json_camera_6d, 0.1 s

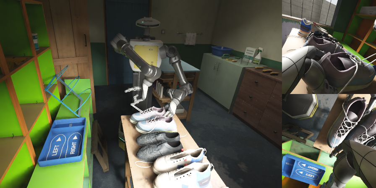R -75 24 1062, -94 33 12, 35 87 35, 58, tips 10 0 134, 16 101 136, 7 47 80, -11 43 71. L 131 161 1152, -80 58 17, -11 -41 90, 66, tips 12 -7 134, 28 -89 135, 9 -90 135, -10 -93 131. Base. Camera 869, 5 -90 -43
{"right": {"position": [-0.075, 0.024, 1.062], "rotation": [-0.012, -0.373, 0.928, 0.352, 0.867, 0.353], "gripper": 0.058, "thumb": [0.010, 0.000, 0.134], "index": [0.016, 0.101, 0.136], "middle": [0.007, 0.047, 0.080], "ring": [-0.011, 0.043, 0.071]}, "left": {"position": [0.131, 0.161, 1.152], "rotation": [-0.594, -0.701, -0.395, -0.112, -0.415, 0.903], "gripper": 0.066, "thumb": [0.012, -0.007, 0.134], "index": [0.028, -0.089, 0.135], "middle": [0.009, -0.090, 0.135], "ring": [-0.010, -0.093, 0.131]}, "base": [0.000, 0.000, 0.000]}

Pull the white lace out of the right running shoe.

{"right": {"position": [-0.078, 0.026, 1.060], "rotation": [-0.012, -0.374, 0.927, 0.352, 0.867, 0.354], "gripper": 0.043, "thumb": [0.010, 0.000, 0.134], "index": [0.017, 0.084, 0.137], "middle": [0.007, 0.048, 0.080], "ring": [-0.011, 0.043, 0.071]}, "left": {"position": [0.136, 0.178, 1.162], "rotation": [-0.604, -0.686, -0.405, -0.111, -0.431, 0.896], "gripper": 0.051, "thumb": [0.017, -0.057, 0.122], "index": [0.023, -0.059, 0.129], "middle": [0.006, -0.071, 0.131], "ring": [-0.011, -0.086, 0.131]}, "base": [0.000, 0.000, 0.000]}
